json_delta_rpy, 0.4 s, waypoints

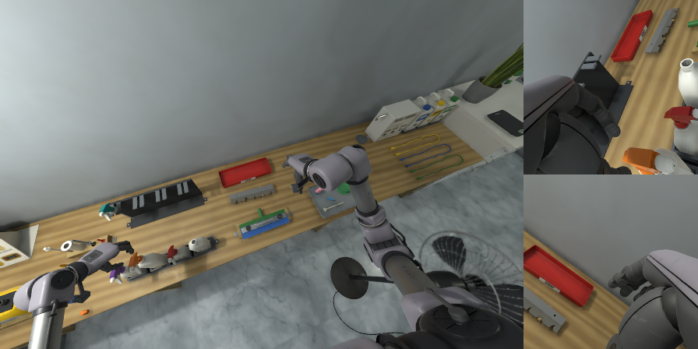R 461 -235 475, 0 0 -100, 100 0 0, 96, tips 15 -12 123, 26 105 124, 5 106 125, -16 106 122, -40 102 103. L 447 457 294, -1 0 -100, -75 66 1, 32, tips 15 -23 124, 23 -70 125, 5 -70 125, -11 -41 64, -27 -38 58. Base. Camera 221 -23 1040, 45 -17 -88, -35 -94 0

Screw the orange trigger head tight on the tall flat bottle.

{"right": {"position": {"x": 0.2, "y": -0.3, "z": 0.0}, "rotation": {"roll": -0.1, "pitch": 0.0, "yaw": 0.0}}, "left": {"position": {"x": -2.7, "y": 1.8, "z": -0.7}, "rotation": {"roll": -0.1, "pitch": -0.9, "yaw": 48.7}, "grip": 0.32, "thumb": {"thumb_x": -0.1, "thumb_y": -0.5, "thumb_z": 0.0}, "index": {"index_x": -0.1, "index_y": -0.3, "index_z": -0.3}, "middle": {"middle_x": 0.0, "middle_y": -0.4, "middle_z": -0.1}, "ring": {"ring_x": -0.2, "ring_y": 0.0, "ring_z": 0.5}, "little": {"little_x": -0.3, "little_y": 0.0, "little_z": 0.2}}, "base": {"forward": 0.1, "left": -0.1, "turn_left": 0.0}}
